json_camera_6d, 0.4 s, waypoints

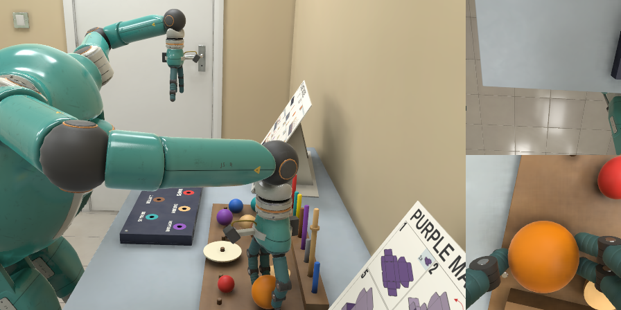R 63 235 788, -3 95 32, -32 -31 90, 50, tips 0 -34 146, 12 33 147, -12 33 146. L -193 -211 1516, -3 95 32, -1 32 -95, 126, tips 0 75 145, 12 -74 147, -12 -74 147. Base. Camera 508, 3 -95 -32
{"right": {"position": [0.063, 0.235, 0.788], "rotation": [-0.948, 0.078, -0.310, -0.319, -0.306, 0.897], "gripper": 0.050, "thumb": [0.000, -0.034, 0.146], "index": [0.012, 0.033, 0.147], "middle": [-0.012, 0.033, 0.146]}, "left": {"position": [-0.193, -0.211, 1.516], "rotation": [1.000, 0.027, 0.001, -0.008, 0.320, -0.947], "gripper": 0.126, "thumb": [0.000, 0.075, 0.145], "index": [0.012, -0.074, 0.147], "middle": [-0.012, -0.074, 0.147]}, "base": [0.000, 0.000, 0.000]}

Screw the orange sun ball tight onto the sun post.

{"right": {"position": [0.063, 0.228, 0.785], "rotation": [-0.948, 0.077, -0.310, -0.319, -0.306, 0.897], "gripper": 0.033, "thumb": [0.000, -0.019, 0.142], "index": [0.012, 0.022, 0.145], "middle": [-0.012, 0.022, 0.144]}, "left": {"position": [-0.193, -0.211, 1.516], "rotation": [1.000, 0.027, 0.001, -0.008, 0.320, -0.947], "gripper": 0.126, "thumb": [0.000, 0.075, 0.145], "index": [0.012, -0.074, 0.147], "middle": [-0.012, -0.074, 0.147]}, "base": [0.000, 0.000, 0.000]}
